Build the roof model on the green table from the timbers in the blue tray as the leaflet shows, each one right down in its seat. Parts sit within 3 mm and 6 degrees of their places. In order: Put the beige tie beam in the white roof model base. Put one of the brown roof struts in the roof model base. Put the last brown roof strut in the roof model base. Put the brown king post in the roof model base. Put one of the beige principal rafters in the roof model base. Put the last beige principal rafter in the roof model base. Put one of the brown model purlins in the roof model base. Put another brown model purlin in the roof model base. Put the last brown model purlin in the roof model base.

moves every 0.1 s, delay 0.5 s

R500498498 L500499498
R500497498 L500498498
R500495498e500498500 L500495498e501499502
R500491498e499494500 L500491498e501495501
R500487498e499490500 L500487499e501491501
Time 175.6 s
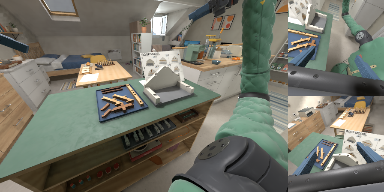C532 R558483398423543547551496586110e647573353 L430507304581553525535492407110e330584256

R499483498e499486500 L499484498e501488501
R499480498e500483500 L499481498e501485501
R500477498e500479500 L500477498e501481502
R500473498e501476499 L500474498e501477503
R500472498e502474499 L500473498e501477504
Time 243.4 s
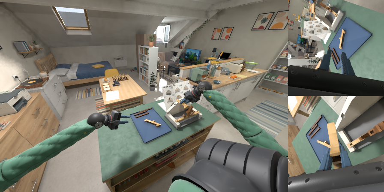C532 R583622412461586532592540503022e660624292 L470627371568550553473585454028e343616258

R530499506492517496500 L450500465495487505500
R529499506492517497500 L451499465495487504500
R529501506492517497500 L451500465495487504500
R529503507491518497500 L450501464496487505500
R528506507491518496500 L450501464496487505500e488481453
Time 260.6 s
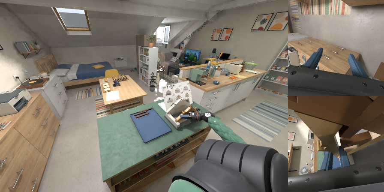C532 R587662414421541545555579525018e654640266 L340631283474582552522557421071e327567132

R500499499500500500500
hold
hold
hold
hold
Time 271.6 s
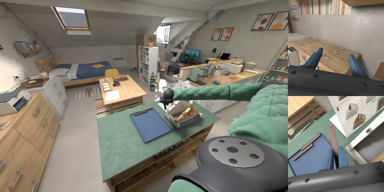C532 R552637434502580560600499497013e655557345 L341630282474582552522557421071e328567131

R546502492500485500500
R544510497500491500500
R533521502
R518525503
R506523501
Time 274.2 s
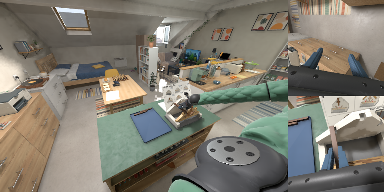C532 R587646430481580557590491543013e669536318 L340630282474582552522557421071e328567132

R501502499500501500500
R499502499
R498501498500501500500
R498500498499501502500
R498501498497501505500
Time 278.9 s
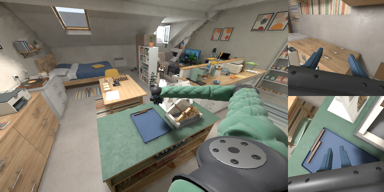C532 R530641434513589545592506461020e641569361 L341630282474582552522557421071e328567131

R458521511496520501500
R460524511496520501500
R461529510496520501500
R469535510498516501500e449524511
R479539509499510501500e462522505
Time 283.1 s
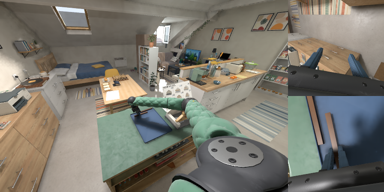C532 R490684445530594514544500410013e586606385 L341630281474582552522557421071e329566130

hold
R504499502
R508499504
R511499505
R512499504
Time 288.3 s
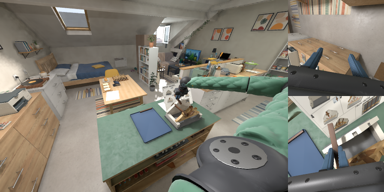C532 R588629443495594533599500516013e665544328 L340630282474582552522557421071e328567131

R542521507e500506502
R528528510
R513529507
R505523502
R500512499
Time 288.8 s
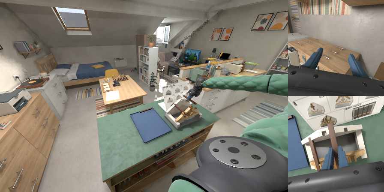C532 R615633443486594531591500541013e670538317 L340630282474582552522557421071e328567132

hold
hold
hold
R500498498
hold
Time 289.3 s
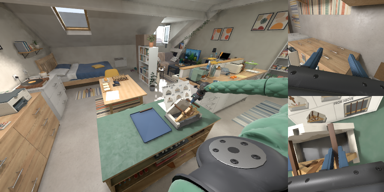C532 R623645446486594530591500542013e668540320 L340630282474582552522557421071e327567131

hold
R499498498
hold
hold
hold
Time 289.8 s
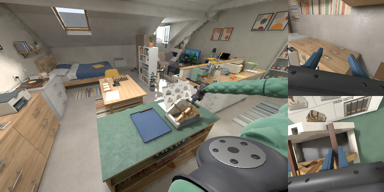C532 R623645446486594531591500542013e668540321 L340630282474582552522557421071e327567132

R499498499499500503500
R499500499497500508500
R499502498495501511500
R499502498494501513500
R498502498494501513500
R498501498494501513500
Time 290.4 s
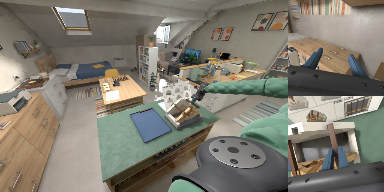C532 R623645446486594531591500542013e668540320 L340630282474582552522557421071e328567131

R498501498496500510500
R498499498498499505500
R498500498
R499501498
R500502499500499500500
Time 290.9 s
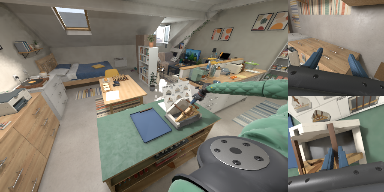C532 R622647446467592522589523539013e668544322 L340630282474582552522557421071e327567131

R501501500500498500500
R501500500501499498500
R501501500503499495500
R500501499505500491500
R500502499506500488500e499498502
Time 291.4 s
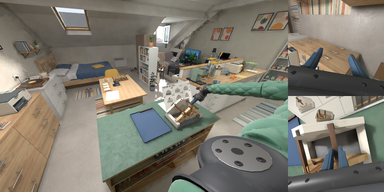C532 R622648445461590519587530539013e668545323 L340630282474582552522557421071e327567131

R499502499506500487500
R499503499505500488500
R498503499505500489500
R499501499504499493500
hold
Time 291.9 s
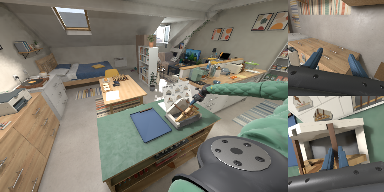C532 R622650446466592522588523541013e668545323 L340630282474582552522557421071e328567131

R499499498500500499500
hold
R499499498500500500500
hold
R499499498500500500510
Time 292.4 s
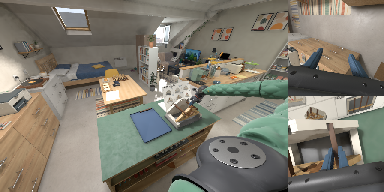C532 R622652446485594530591501542013e667542323 L340630282474582552522557421071e328567132

hold
hold
hold
hold
R501491497
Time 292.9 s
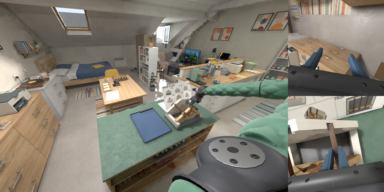C532 R621652446486594531591500542013e667542323 L340630282474582552522557421071e328567132

R503482494
R504471490
R502465488
R490462490500501500500e504495489
R472464494500504500503
R457473499501508500500
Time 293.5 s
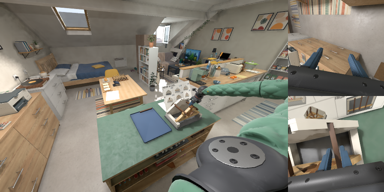C532 R622650446486594530591500542023e668541321 L340630282474582552522557421071e328567131

R450483503502513500500
R449493505502517499500
R448497506502519499500
R449500506502519499500
R449501506503519500500
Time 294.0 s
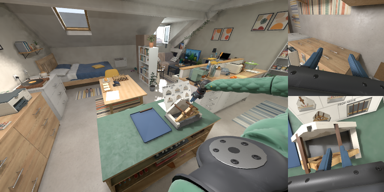C532 R618635442486594531592500540023e669537316 L340630282474582552522557421071e327567132

R450503506503519499500
R450505507503519499500
R451507507502519499500
R450508507502520499500
R451509507503519499500
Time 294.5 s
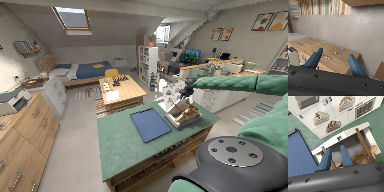C532 R592631445497593536599498513026e665542328 L340630282474582552522557421071e328567131

R451510507503519499500
R453511507503519499500
R453511507502519499500e454534541
R452513507502519499500e449532541
R452514507503519499500
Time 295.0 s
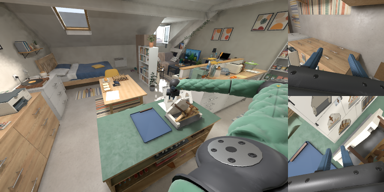C532 R565636450513591538597497475026e651560351 L341630282474582552522557421071e328567131

R453517507503519499500
R454518507503519499500
R456520507502519499500
R456523507502519499500
R458526508503519499500
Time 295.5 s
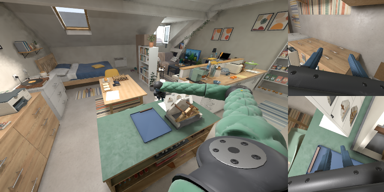C532 R543642454526590536585497447026e634573366 L341630282474582552522557421071e328567131

R461529508503517499500
R469535507502514499500
R480538507501509499500
R491529505501504500500
R497513502
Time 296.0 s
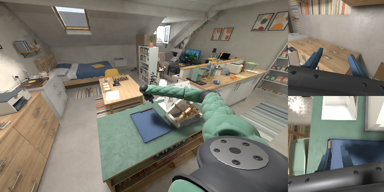C532 R520653458538588528562498422026e608589381 L341630281474582552522557421071e329566130

hold
hold
hold
hold
hold
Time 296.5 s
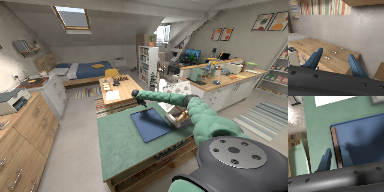C532 R506670462545587521544499410026e589601385 L342630281474582552522557421071e330566130

R501499501
R502499500
hold
hold
hold
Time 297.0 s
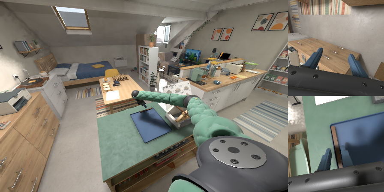C532 R506670463545587522544500410026e589601386 L341630281474582552522557421071e329566130

R505512502
R509525504500501500500
R511530504
R509523503
R507517502
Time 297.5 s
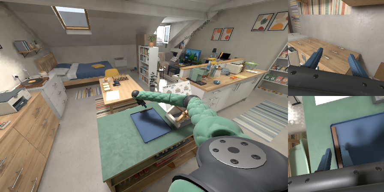C532 R506671463545587522544500410026e589601385 L341630281474582552522557421071e329566130

R505512501
hold
R503506500500500500474
hold
hold
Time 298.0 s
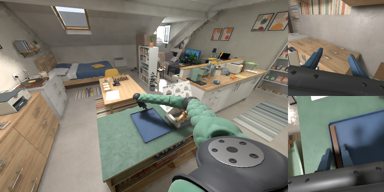C532 R510681464545587521544500410026e588605384 L341630281474582552522557421071e329566130

hold
hold
hold
R501499500500500500500
hold
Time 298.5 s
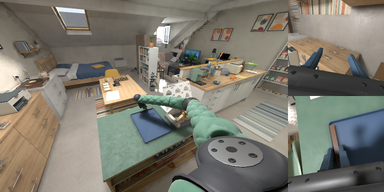C532 R510683466545586523544501410013e588606385 L341630282474582552522557421071e329567131

hold
hold
hold
R501498499
hold
hold
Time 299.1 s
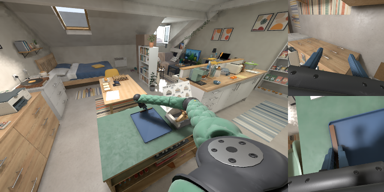C532 R510682465545586522544501410013e588605384 L341630281474582552522557421071e329566131

hold
R501498499500500500511
hold
hold
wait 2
R500495498
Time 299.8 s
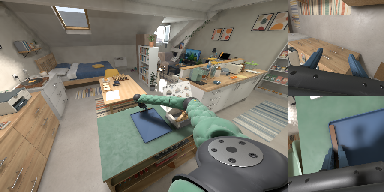C532 R510682465545586522544501410013e588605384 L341630281474582552522557421071e329566130

R498489497
R496482496
R495479496499500500500
R495477496
R494477496
R496484497
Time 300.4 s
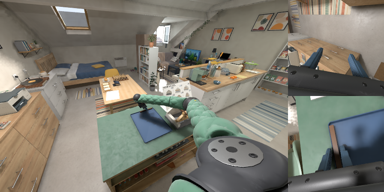C532 R510681465545586522544501410024e588605384 L341630281474582552522557421071e329566130

hold
hold
hold
hold
hold
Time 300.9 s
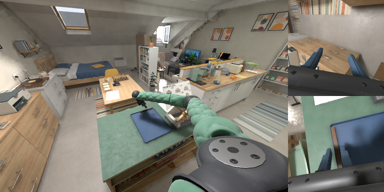C532 R507671463545587522544500410024e589602385 L341630281474582552522557421071e329566130

R502499499
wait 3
R504511501503500496503
R508523504505500492500
R509528504504500492500
R508523504503501494500
R506517502
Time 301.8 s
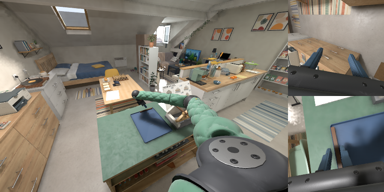C532 R507671463545587522544500410024e589602385 L341630281474582552522557421071e329566130

R504512501
hold
R502501499
hold
R501499499500500500473
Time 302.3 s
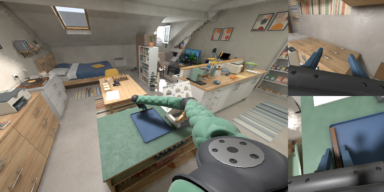C532 R510682465554580526543500410027e585605385 L341630281474582552522557421071e329566130

hold
hold
hold
hold
hold
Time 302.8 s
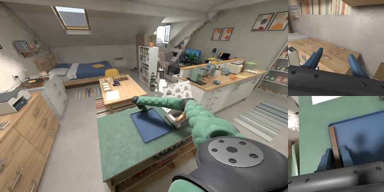C532 R511684465554580526543500410027e584607385 L341630281474582552522557421071e329566130

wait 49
R501487500
R502473499
R506457498500498500500
R511449496500496500500
R519447495500490500500
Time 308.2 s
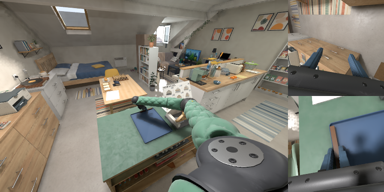C532 R511684465554580526543500410016e584607385 L341630281474582552522557421071e329566130

R525451492499484500500
R530458491499481499500
R532463491499479499500
R533468490499479499500
R534470490500479500500
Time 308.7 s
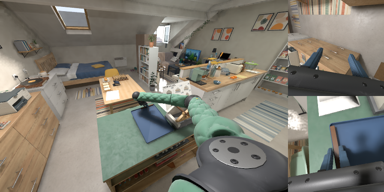C532 R513667464553580529546501411017e591601385 L342630281474582552522557421071e329566130

R536472489500479500500
R537474488500479500500
R538476487500480500500
R538477487500480501500
R538479486500479501500
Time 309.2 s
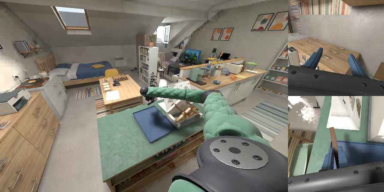C532 R528648460541580544573500432013e614587378 L341630281474582552522557421071e329566130

R540480486500479500500
R540481486500480500500
R539483486499480500500
R540484485500479500500e532468456
R541485485500479501500
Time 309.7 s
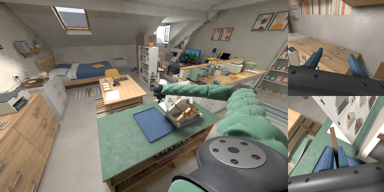C532 R546636454522580556593500463013e639570362 L341630281474582552522557421071e328566130

R542486485500480501500
R542488484500479500500
R542489484500479500500
R543491485500480500500
R548494485500483500500
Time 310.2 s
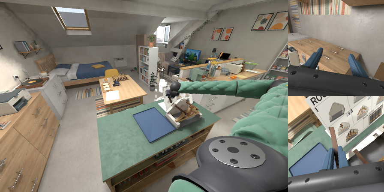C532 R566628447501580561600500498013e659552340 L341630282474582552522557421071e328567131

R552499486500487500500
R545510492500493500500e504489482
R535521499500497500500
R519526501
R507523500
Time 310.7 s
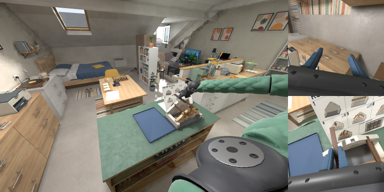C532 R588623440480580557594500534013e669535316 L340630282474582552522557421071e328567132

R501513499
hold
hold
hold
hold
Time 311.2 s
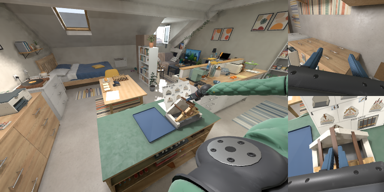C532 R605632438474580555591501542013e671529308 L340630282474582552522557421071e327567132

hold
R498498499
hold
hold
hold
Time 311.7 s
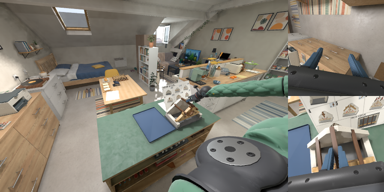C532 R606634438474580555591500542013e671529309 L340630282474582552522557421071e328567132

R500498499500500501500
R499499499498500505500
R499500499496500510500
R499500499495501512500
R500500498495501513500
R499499498495501513500
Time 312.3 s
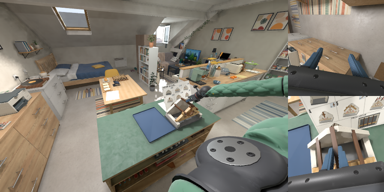C532 R605634438474580555591500542013e671529309 L340630282474582552522557421071e328567132

R499499499495500512500
R499501499497500508500
R499503499
R500503500
R502502501500500498500
